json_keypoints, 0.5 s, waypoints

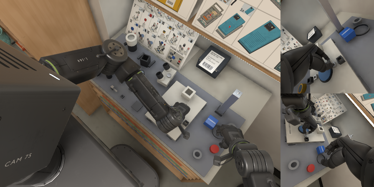R 422 -232 169, 0 0 -100, 76 65 0, 23, tips 12 22 104, 18 58 105, 3 58 105, -10 58 102, -23 60 92. L 430 -67 66, 2 -1 -100, -100 -6 -2, 2, tips 14 -29 105, 14 -50 106, 5 -38 52, -9 -36 47, -18 -35 43. Base. Camera 144 -141 883, 28 32 -91, 68 -73 -5
{"right": {"points": [422.1, -232.1, 289.4, 405.5, -246.0, 169.4, 438.5, -217.6, 169.5], "thumb": [12.3, 21.7, 104.0], "index": [17.7, 57.9, 105.0], "middle": [3.4, 57.7, 105.0], "ring": [-10.4, 58.2, 102.3], "little": [-23.1, 59.7, 92.1]}, "left": {"points": [428.4, -66.1, 186.0, 419.1, -67.9, 65.9, 441.4, -66.5, 66.2], "thumb": [13.7, -28.8, 104.6], "index": [13.9, -49.6, 105.8], "middle": [5.5, -37.8, 52.3], "ring": [-8.9, -35.8, 46.9], "little": [-18.4, -35.2, 43.0]}, "base": [0.0, 0.0, 0.000]}

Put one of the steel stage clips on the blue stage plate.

{"right": {"points": [421.6, -231.4, 289.5, 405.5, -245.8, 169.5, 438.5, -217.0, 169.6], "thumb": [12.3, 21.4, 104.1], "index": [17.6, 57.4, 104.1], "middle": [3.4, 57.6, 104.9], "ring": [-10.5, 58.4, 102.3], "little": [-23.0, 59.5, 92.0]}, "left": {"points": [426.2, -66.1, 180.7, 419.8, -66.0, 60.5, 439.9, -65.6, 61.1], "thumb": [14.9, -38.9, 101.5], "index": [14.5, -40.1, 102.4], "middle": [5.4, -37.9, 53.1], "ring": [-8.6, -35.6, 47.0], "little": [-17.8, -34.2, 43.8]}, "base": [0.3, -0.9, -0.001]}
